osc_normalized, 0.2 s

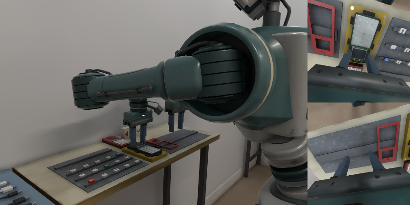R 424 -195 59, 0 0 -100, 0 100 0, 55. L 456 5 36, 0 0 -100, 0 100 0, 41. Base. Camera -149 642 341, 63 -76 -17, -76 -65 2

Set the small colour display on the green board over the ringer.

[0.000, 0.000, 0.000, 0.000, 0.000, 0.000, 0.00, -0.002, 0.002, -0.004, 0.000, 0.000, 0.000, 0.32, 0.000, 0.000, 0.000]
